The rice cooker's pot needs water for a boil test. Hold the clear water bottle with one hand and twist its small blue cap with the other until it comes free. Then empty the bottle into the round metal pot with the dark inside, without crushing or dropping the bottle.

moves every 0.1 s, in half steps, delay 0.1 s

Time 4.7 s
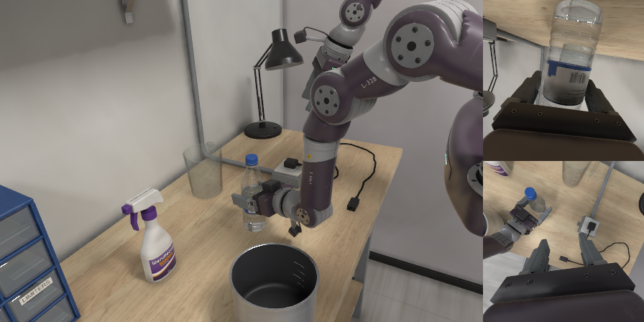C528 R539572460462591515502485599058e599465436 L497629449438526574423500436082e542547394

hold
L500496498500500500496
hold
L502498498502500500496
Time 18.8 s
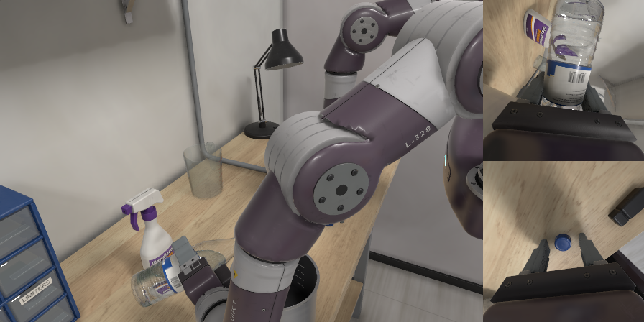C528 R551652442500600500596500529057e562526439 L471611371457508590468406493064e519541324

R502464500 L500488500497500520500
R504438501499500504500 L500488500498500518500
R506416503501500508500 L500492500496500514500
R511406508504502517500 L502492500496500512500
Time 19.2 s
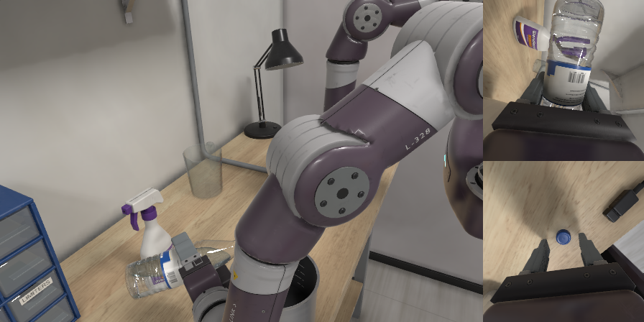C528 R551641443498600501596502529057e565513439 L469609371456504590484401497064e519542324

R515406510505504523500 L502492500498500512500
R520414513507506525500 L502492500499500510500
R524418515509508525500 L502492500499500510500
R530424518509508525500 L502492500499500510500
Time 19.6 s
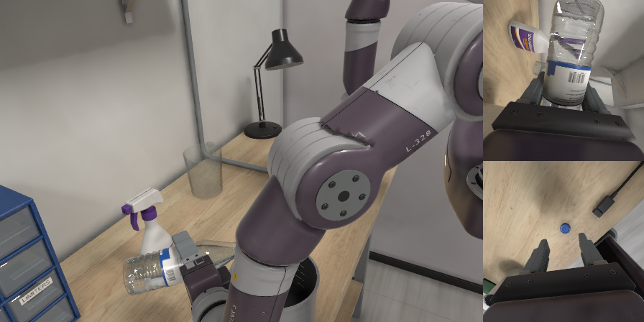C528 R554622445481598505595517526057e576495439 L469608370456502590492400498064e519543324

R532430518509508525500 L504492501497498510500
R530442518507508523500 L504492501497498510500
R528452516506508519500 L504492501499500508500
R522466513506508513500 L502494500499502508500
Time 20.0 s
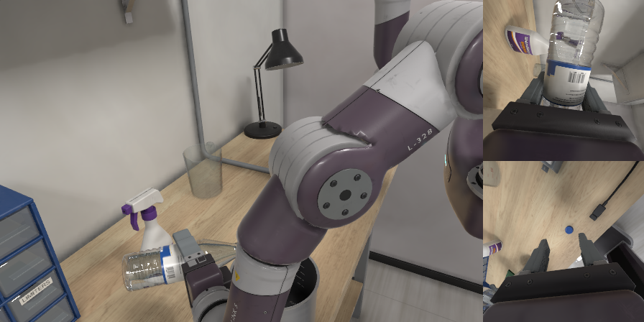C528 R560608448464592512592533522057e586485440 L469607370455500589499400500064e520543324

R515476510505506509500 L502494500499500510500
R507488505 L504492501499500510500
R506496503 L504492503499500510500
L504492503497500510500
